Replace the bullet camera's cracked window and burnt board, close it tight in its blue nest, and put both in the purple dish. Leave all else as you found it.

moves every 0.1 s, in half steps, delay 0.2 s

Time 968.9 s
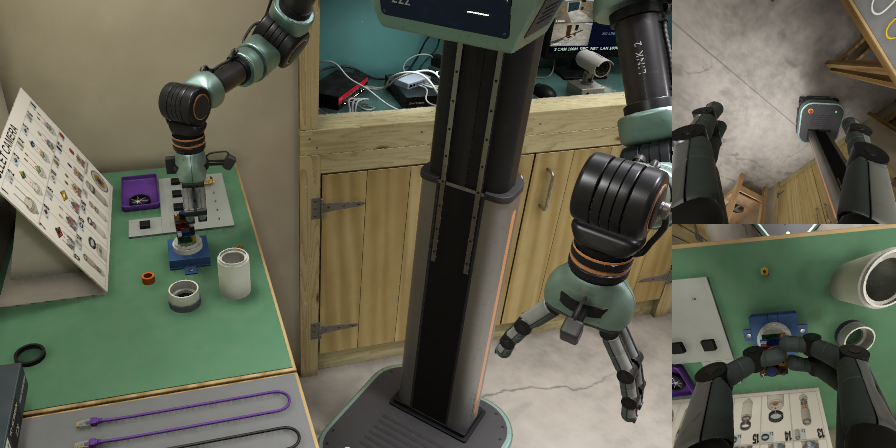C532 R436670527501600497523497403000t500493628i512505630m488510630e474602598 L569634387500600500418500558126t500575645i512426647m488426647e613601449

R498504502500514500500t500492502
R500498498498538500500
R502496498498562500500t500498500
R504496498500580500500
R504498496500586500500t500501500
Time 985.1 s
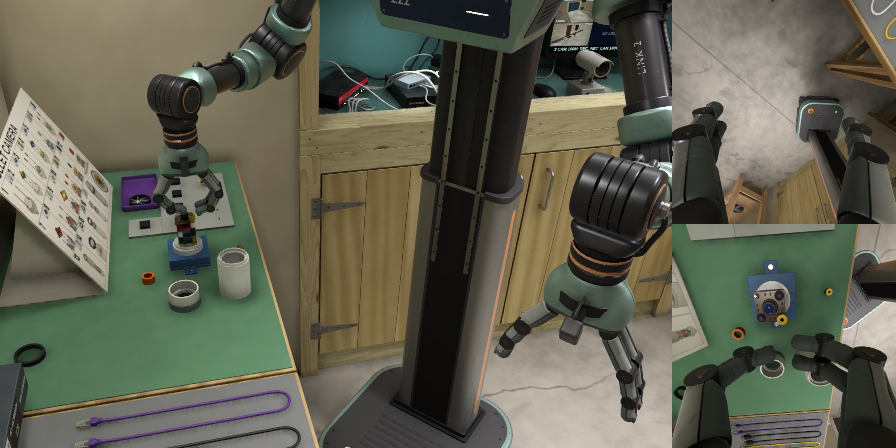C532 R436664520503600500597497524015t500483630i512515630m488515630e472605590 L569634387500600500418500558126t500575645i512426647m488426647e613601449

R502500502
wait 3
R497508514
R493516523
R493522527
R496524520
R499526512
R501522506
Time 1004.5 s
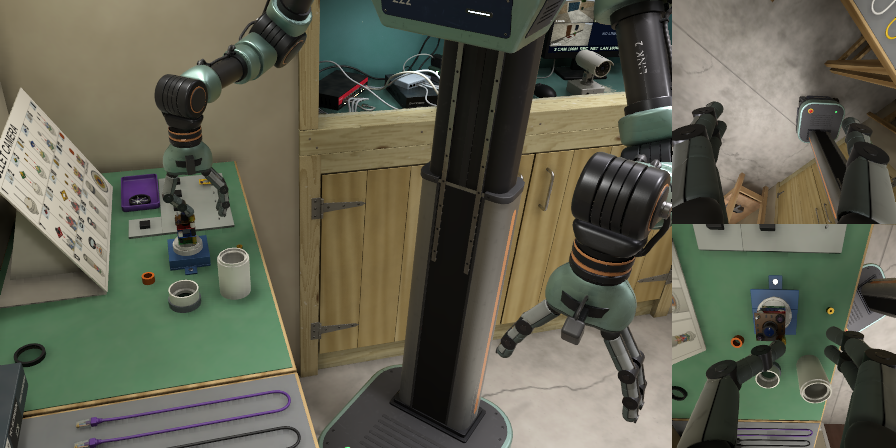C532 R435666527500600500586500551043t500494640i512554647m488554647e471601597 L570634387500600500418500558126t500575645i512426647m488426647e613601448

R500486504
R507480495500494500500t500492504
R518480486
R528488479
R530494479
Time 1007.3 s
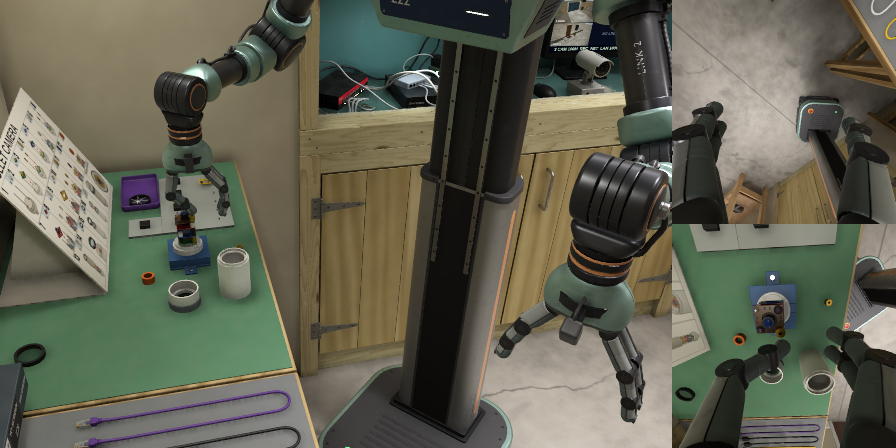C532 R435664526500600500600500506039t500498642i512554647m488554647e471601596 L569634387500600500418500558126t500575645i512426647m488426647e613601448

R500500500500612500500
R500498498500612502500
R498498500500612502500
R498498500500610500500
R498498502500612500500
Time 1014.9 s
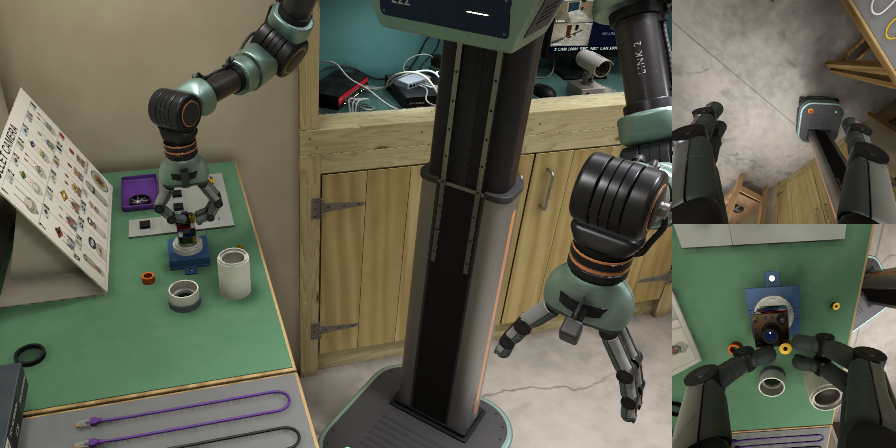C532 R434672525503600501597497525014t500484630i512515631m488515631e473604592 L569634387500600500418500558126t500575645i512426647m488426647e613601449

Rt500504500i500500499m500495500
Rt500498500i500501500m500495500
Rm500495500
Rt500500499i500499499m500500499
Rt500503498i500497499m500500499
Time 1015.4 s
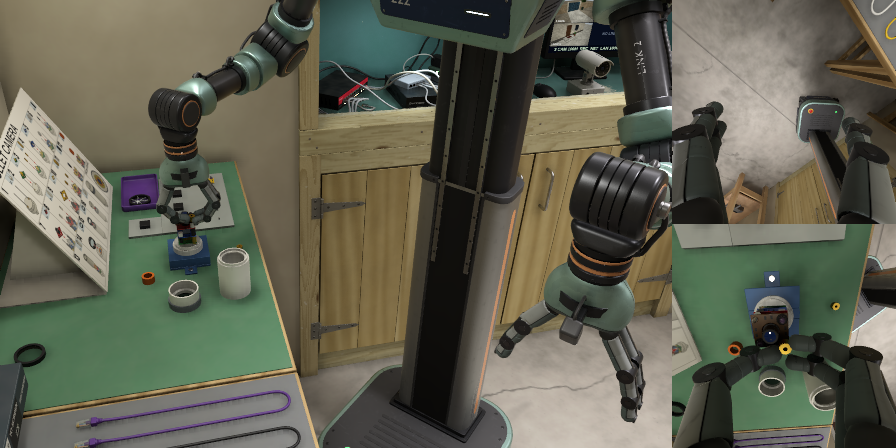C532 R434671525503600501597497525005t500488630i512513631m488507631e473604592 L569634387500600500418500558126t500575645i512426647m488426647e613601449

Rt500506497i500496498m500499498
Rt500504498
R502498502500494500500t500503499i500497499m500499500
R502498502500482500500
R502498502500470500500
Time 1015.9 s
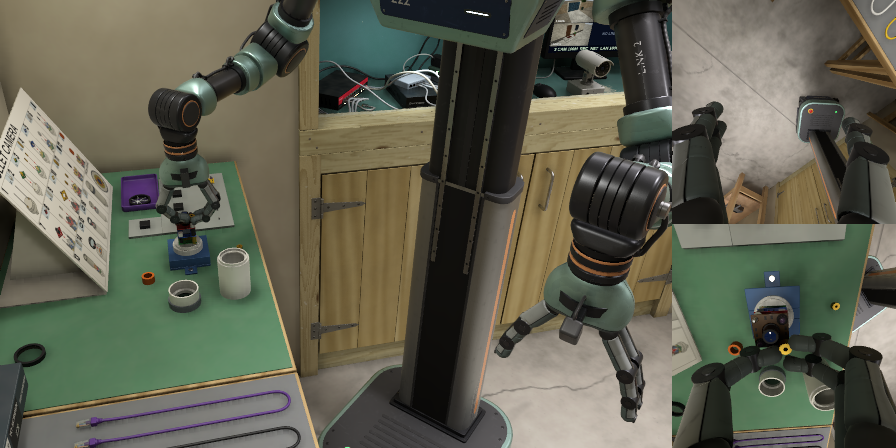C532 R434671525503600501596497527002t500490629i512513631m488506629e473604592 L569634387500600500418500558126t500575645i512426647m488426647e613601449

R504498502500460500500i500496498
R504496502500454500500i500495498m500499499
R504496502500454500500t500503498
R504494502500458500500
R504494502500462500500
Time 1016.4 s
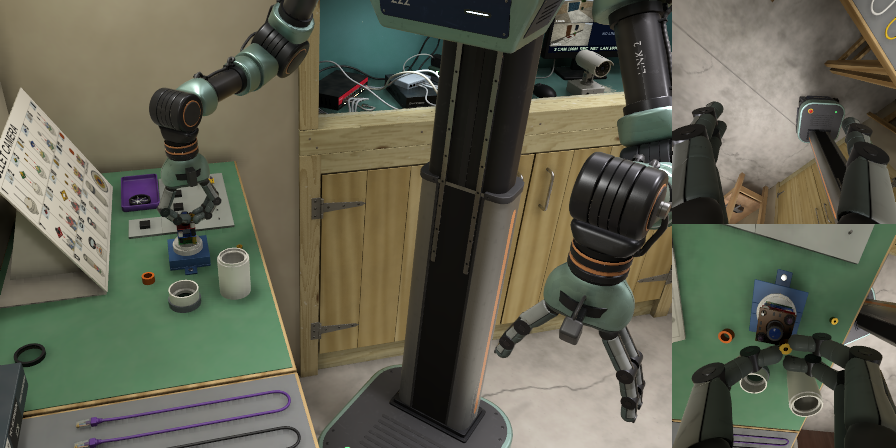C532 R434671525503600502582497558002t500490629i512513631m488506629e474605592 L569634387500600500418500558126t500575645i512426647m488426647e613601449

R502492502500470500500
R502492502500478500500
R502492502500486500500
R502496502
Rt500504498m500499500
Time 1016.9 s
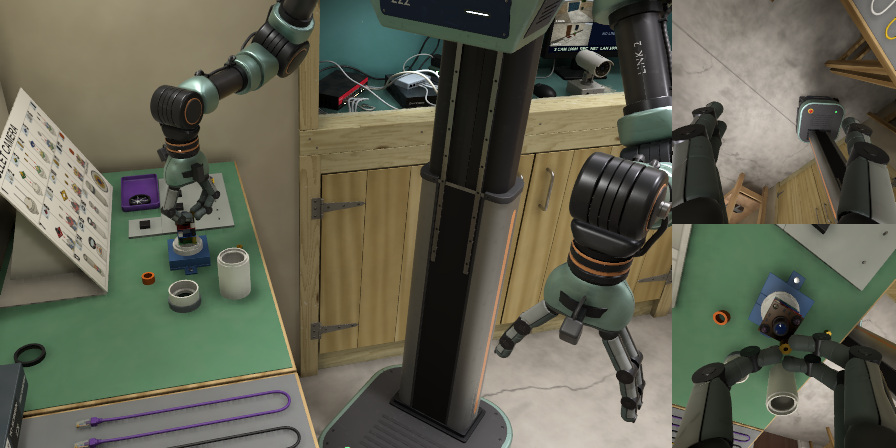C532 R435670525502600503565496576002t500490629i512513631m488505629e474605592 L569634387500600500418500558126t500575645i512426647m488426647e613601449

hold
hold
Ri500494497
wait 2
R502482502
R500466500498502500500
R491464487498514500500
R483478470500530500500
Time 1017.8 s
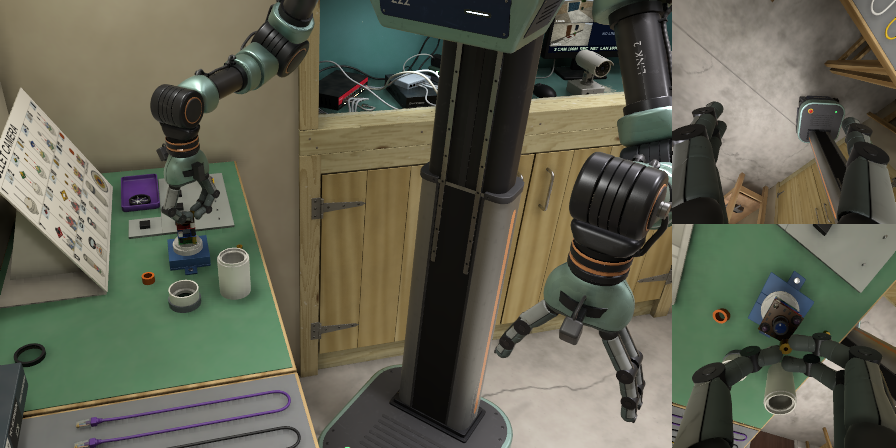C532 R435668525502600503565497576001t500490629i512513631m488504629e472603593 L569634387500600500418500558126t500575645i512426647m488426647e613601449

R475502451500546500500
R469522436500556500500
R465532432500560500500
R465532432500560500500
R467532434500562500500
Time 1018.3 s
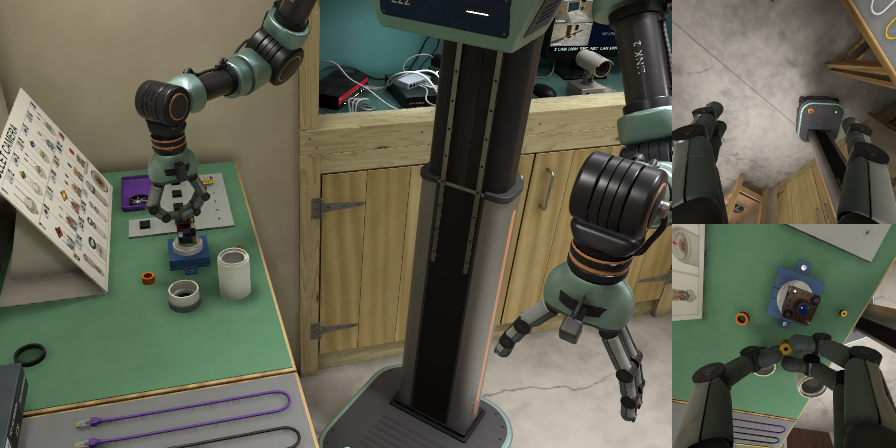C532 R429667514503600501587496549001t500490629i512513631m488504629e471608577 L569634388500600500418500558126t500575645i512426647m488426647e613601449

R467534436500562502500
R468542440500558502500
R468550440500556500500
R472556445500552500500
R472562447500548502500
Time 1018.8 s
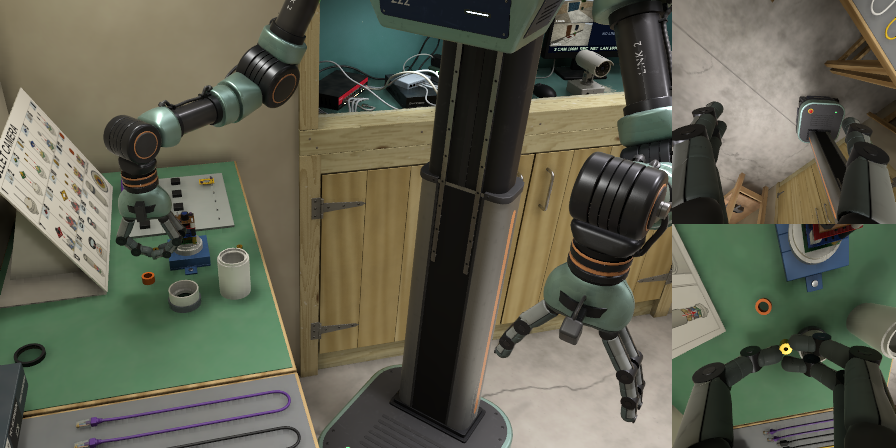C532 R420678497504600500600496497001t500490629i512513631m488504629e469608554 L569634388500600500418500558126t500575645i512426647m488426647e613601449

R477560455500542502500
R482552464500534502500
R490542481500524500500
R495532491500512500500
R498518500
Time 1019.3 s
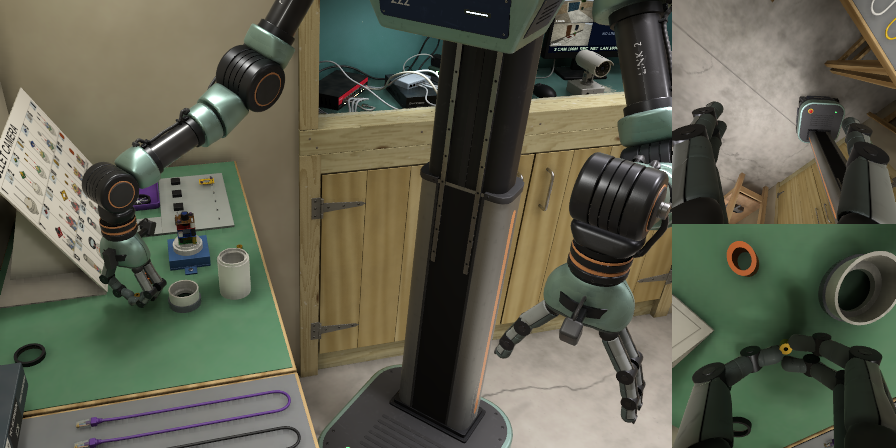C532 R413693484504600499592496461001t500490629i512513631m488504629e463599534 L569634387500600500418500558126t500575645i512426647m488426647e613601449

hold
R504500504
hold
Rt500503499
Rt500501499i500498499
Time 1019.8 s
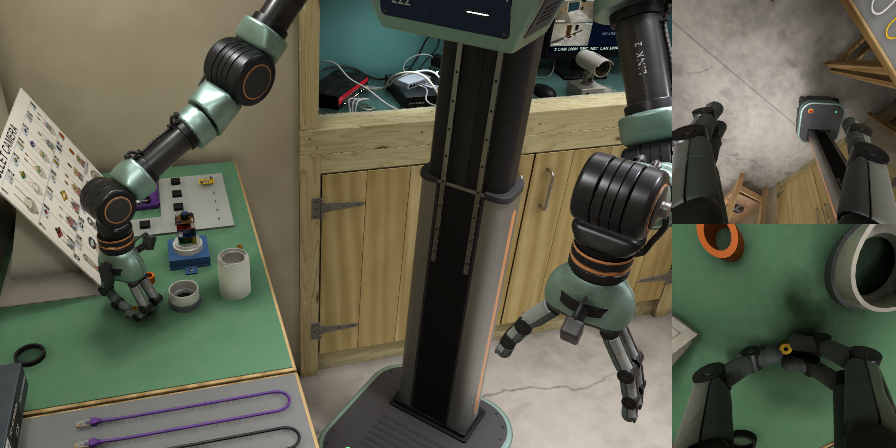C532 R413696483503600499591496458001t500490629i512513631m488504629e461597531 L569634387500600500418500558126t500575645i512426647m488426647e613601449

R504500504500498500500t500499500i500501500
Rt500498500i500502500m500502500
R502500504500500500500t500496500i500504500m500504500
Rt500495500i500505500m500505500
R502498504t500493501i500507501m500509501
R502488504t500493502i500506501m500508502
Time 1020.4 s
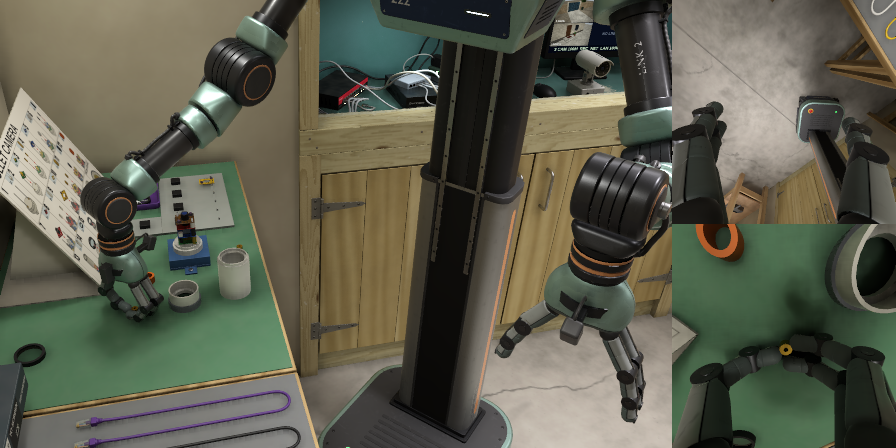C532 R413696483503600499591497458006t500488628i512515630m488507629e461597531 L569634387500600500418500558126t500575645i512426647m488426647e613601449

R502474504t500493502i500505501
R502468504t500497501i500501500m500504501
R502468504t500501500i500497500
R502480502i500496500
R502490500
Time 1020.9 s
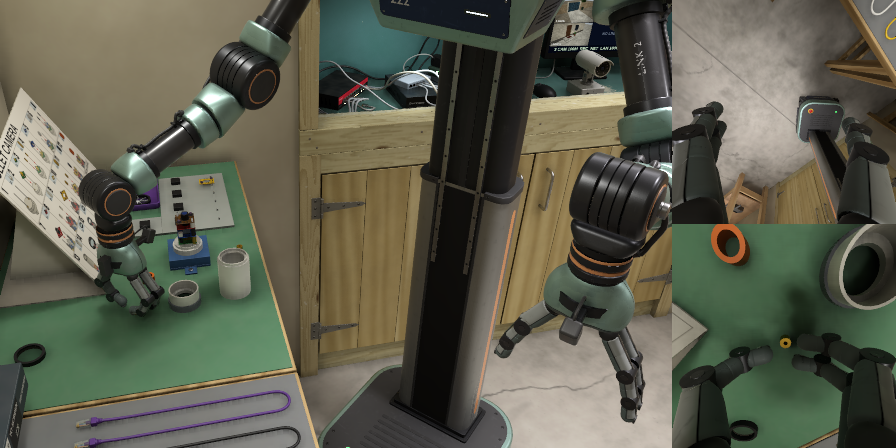C532 R413691484503600499591497458020t500481630i512520631m488516631e463600536 L569634387500600500418500558126t500575645i512426647m488426647e613601449

hold
hold
R508480523498492500500t500497500i500502500m500503500
R515462546498484500500t500489500i500511500m500511500
R523448567500474500500t500487501i500513500m500513500
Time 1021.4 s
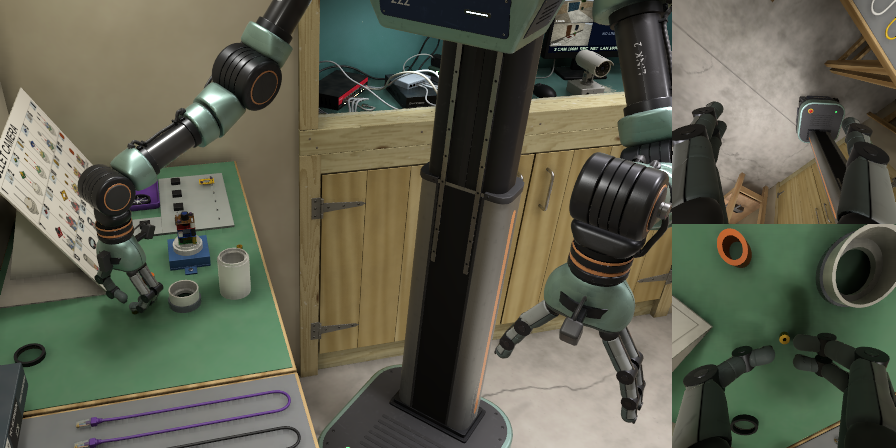C532 R413689485504600499591496460018t500482630i512517631m488517631e464602539 L569634387500600500418500558126t500575645i512426647m488426647e613601449

R528438573500470500500
R532432580500466500500
R532432580500466500500
R529434582500464500500t500499499
R529438584500464498500
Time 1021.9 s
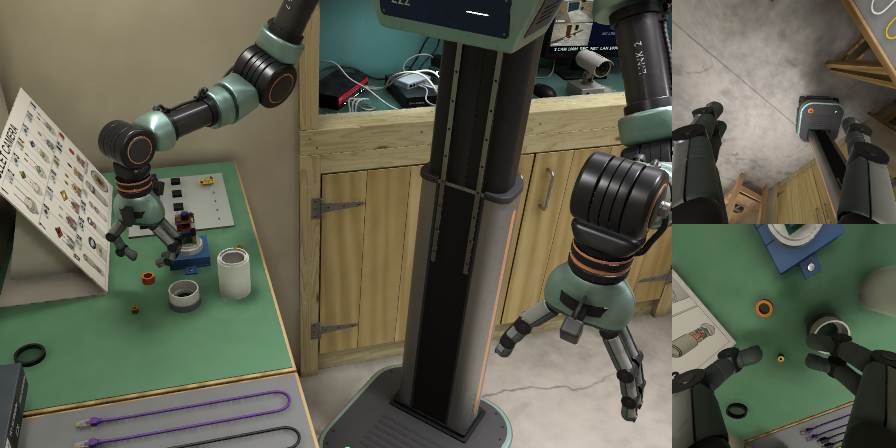C532 R420673503503600499599497485043t500469630i512530631m488530631e469609565 L569634388500600500418500558126t500575645i512426647m488426647e613601449

R533454590500462498500
R534476592500462500500
R531490582500466500500
R524496561500474498500
R514498536500484498500
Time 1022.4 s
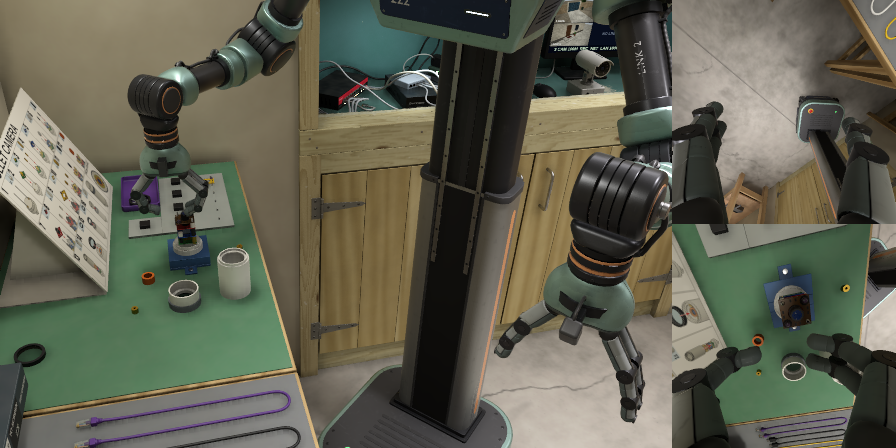C532 R428664525502600500598498517044t500469629i512530631m488530631e466600593 L569633388500600500418500558126t500575645i512426647m488426647e613601448

hold
hold
hold
hold
hold
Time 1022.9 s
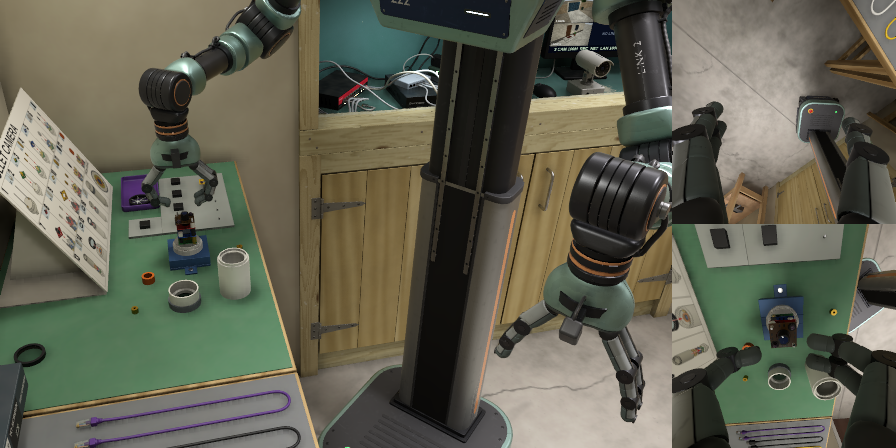C532 R430664529503600500597497524044t500469629i512530631m488530631e465597599 L569634387500600500418500558126t500575645i512426647m488426647e613601448

hold
hold
hold
R502514502
R502528502
R504532502
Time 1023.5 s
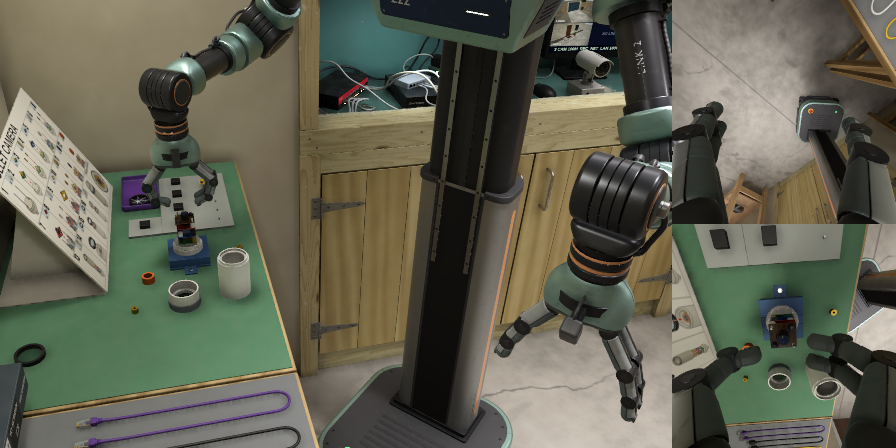C532 R430664529503600500597497524044t500469629i512530631m488530631e465597599 L569634388500600500418500558126t500575645i512426647m488426647e613601449

R502528502500498502500
R502526502
R502524502
R502514502
hold
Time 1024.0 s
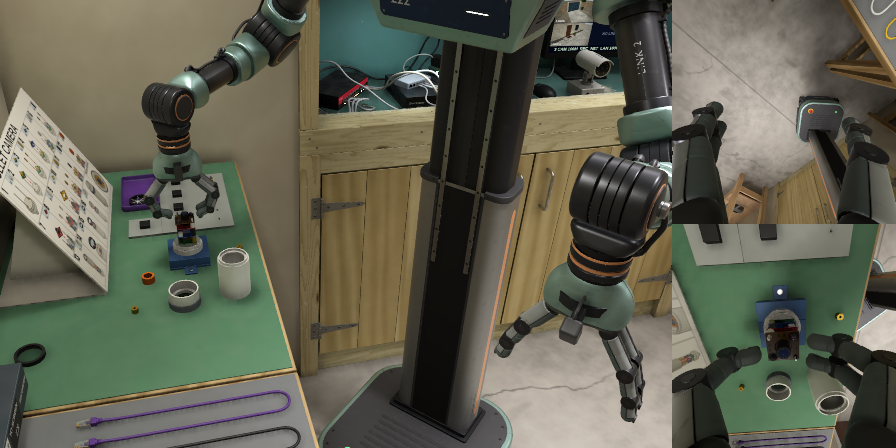C532 R430672529503600500597497525044t500469629i512530631m488530631e470601596 L569634388500600500418500558126t500575645i512426647m488426647e613601449

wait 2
Rt500510500i500491500m500491500
Rt500502500i500499500m500499500
Rt500504499i500497499m500498499
Rt500498500i500494500m500495500
Rt500498500i500495500m500495500
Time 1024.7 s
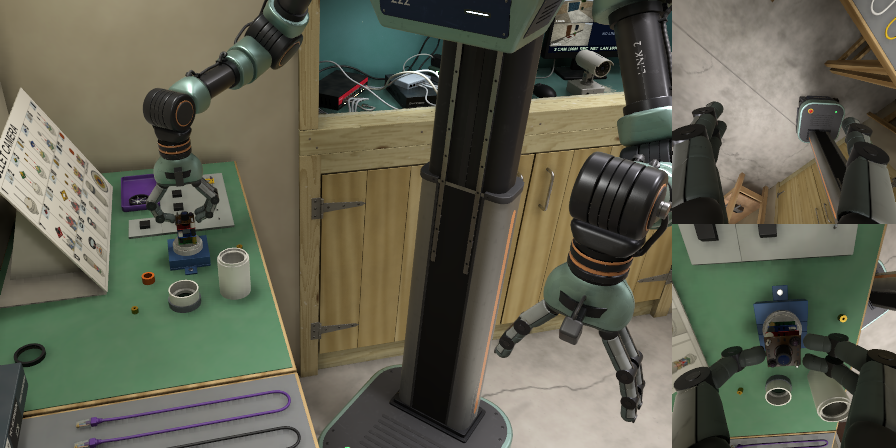C532 R430673529503600500597497525035t500473630i512526631m488526631e470601595 L569634388500600500418500558126t500575645i512426647m488426647e613601449

Ri500495500m500495500
Ri500499500m500495500
Rt500503499i500499499m500499499
Rt500505499i500498499m500499499
Rm500499499
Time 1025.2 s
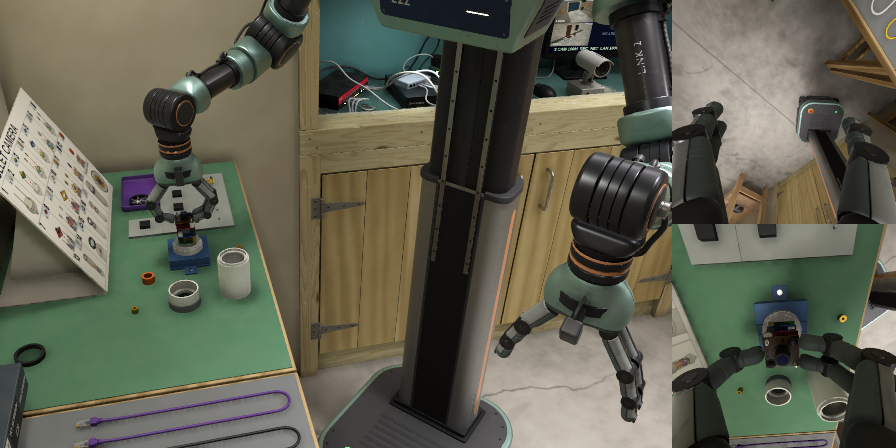C532 R430673529503600500597497525033t500471629i512522631m488521631e470601596 L569634388500600500418500558126t500575645i512426647m488426647e613601449

Rt500504499i500496499m500497499
hold
hold
hold
hold
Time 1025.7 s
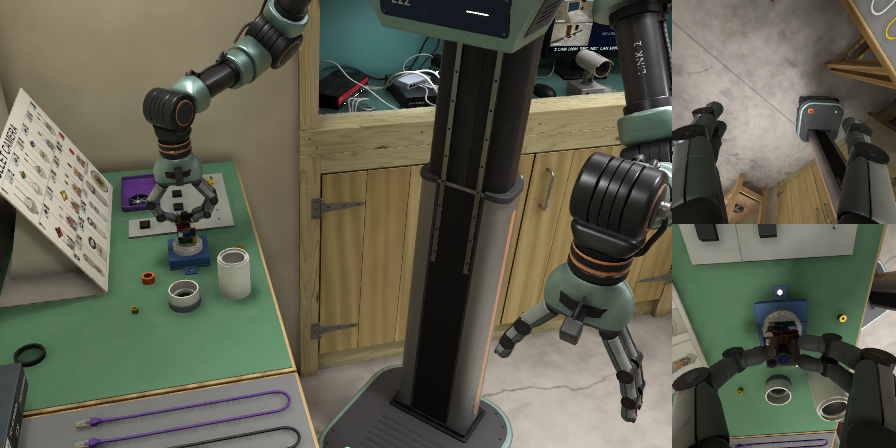C532 R430673529503600500597497525030t500474629i512521630m488521630e470601596 L569634388500600500418500558126t500575645i512426647m488426647e613601449

hold
R500498502
R500492502
R500488502
R500484500
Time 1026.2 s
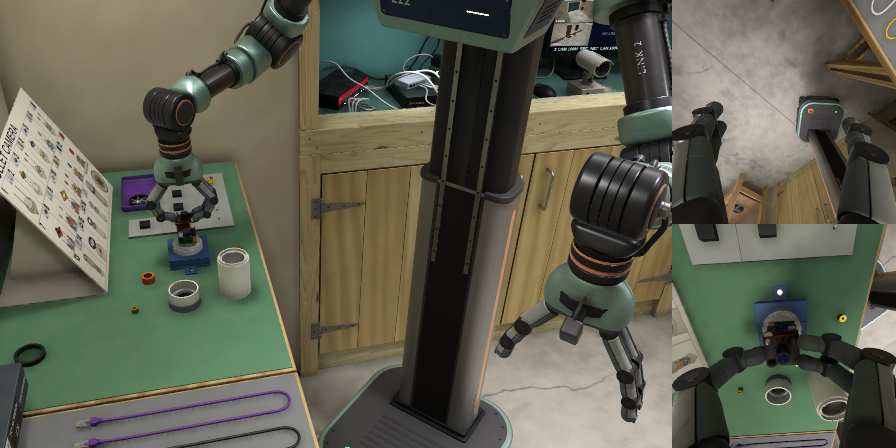C532 R430673529503600500597497525029t500475629i512521630m488521630e470601596 L569634387500600500418500558126t500575645i512426647m488426647e613601449

R502480500
R502480500
R502486502
hold
hold
